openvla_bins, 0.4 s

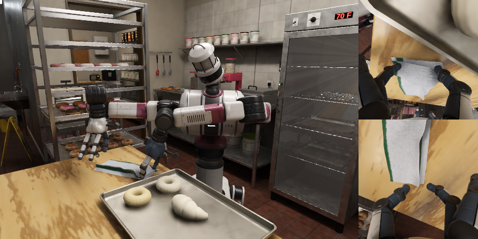R -327 131 986, 0 97 24, -24 24 -94, 36, tips 0 -27 145, 23 102 129, 0 26 147, -23 102 129. L -123 205 951, -30 89 35, -42 21 -88, 72, tips 0 45 145, 23 -103 129, 0 -45 147, -23 -102 130. Camera 1350, 0 -97 -24

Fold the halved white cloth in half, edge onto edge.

128 128 128 128 128 128 72 128 128 128 128 128 128 128 128 128 128 128 128 127 128 125 129 128 127 197 128 133 128 128 128 128 128 124 127 128 128 128
